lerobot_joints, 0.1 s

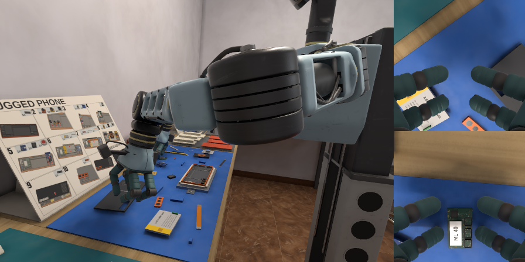R joints 82 29 -104 75 -105 61 -41, 593 -143 5, 26 2 -97, 8 -100 0, 33, tips 19 -25 109, 19 25 109, -19 24 110, -19 -25 109. L joints 74 60 -88 109 -117 86 16, 477 299 54, 16 22 -96, 81 -58 0, 20, tips 19 18 109, 19 -18 109, -19 -19 109, -19 19 109. Torso joints 655. Base. Camera 238 708 326, 20 -96 -21, -97 -21 6
{"right_j1.pos": 82.1, "right_j2.pos": 28.6, "right_j3.pos": -103.9, "right_j4.pos": 75.5, "right_j5.pos": -104.5, "right_j6.pos": 60.7, "right_j7.pos": -41.4, "right_grip.pos": 30, "right_thumb_x.pos": 18.6, "right_thumb_y.pos": -24.9, "right_thumb_z.pos": 109.2, "right_index_x.pos": 18.6, "right_index_y.pos": 24.6, "right_index_z.pos": 109.2, "right_middle_x.pos": -18.6, "right_middle_y.pos": 24.5, "right_middle_z.pos": 109.6, "right_ring_x.pos": -18.6, "right_ring_y.pos": -24.6, "right_ring_z.pos": 109.3, "left_j1.pos": 74.1, "left_j2.pos": 60.4, "left_j3.pos": -87.8, "left_j4.pos": 109.3, "left_j5.pos": -116.5, "left_j6.pos": 85.6, "left_j7.pos": 15.9, "left_grip.pos": 18, "left_thumb_x.pos": 18.6, "left_thumb_y.pos": 18.4, "left_thumb_z.pos": 108.9, "left_index_x.pos": 18.6, "left_index_y.pos": -18.1, "left_index_z.pos": 108.9, "left_middle_x.pos": -18.6, "left_middle_y.pos": -18.9, "left_middle_z.pos": 109.2, "left_ring_x.pos": -18.6, "left_ring_y.pos": 18.9, "left_ring_z.pos": 109.4, "t1.pos": 655.0, "forward.pos": 0.0, "left.pos": 0.0, "turn_left.pos": 0.0}

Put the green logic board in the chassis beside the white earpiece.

{"right_j1.pos": 81.1, "right_j2.pos": 28.1, "right_j3.pos": -104.1, "right_j4.pos": 74.6, "right_j5.pos": -105.0, "right_j6.pos": 59.8, "right_j7.pos": -41.2, "right_grip.pos": 21, "right_thumb_x.pos": 18.6, "right_thumb_y.pos": -19.9, "right_thumb_z.pos": 109.2, "right_index_x.pos": 18.6, "right_index_y.pos": 20.1, "right_index_z.pos": 109.2, "right_middle_x.pos": -18.6, "right_middle_y.pos": 21.0, "right_middle_z.pos": 109.6, "right_ring_x.pos": -18.6, "right_ring_y.pos": -20.1, "right_ring_z.pos": 109.3, "left_j1.pos": 74.1, "left_j2.pos": 60.4, "left_j3.pos": -87.8, "left_j4.pos": 109.3, "left_j5.pos": -116.5, "left_j6.pos": 85.6, "left_j7.pos": 15.9, "left_grip.pos": 18, "left_thumb_x.pos": 18.6, "left_thumb_y.pos": 18.4, "left_thumb_z.pos": 108.8, "left_index_x.pos": 18.6, "left_index_y.pos": -17.7, "left_index_z.pos": 108.8, "left_middle_x.pos": -18.6, "left_middle_y.pos": -19.4, "left_middle_z.pos": 109.6, "left_ring_x.pos": -18.6, "left_ring_y.pos": 18.6, "left_ring_z.pos": 109.3, "t1.pos": 655.0, "forward.pos": 0.0, "left.pos": -0.1, "turn_left.pos": 0.0}
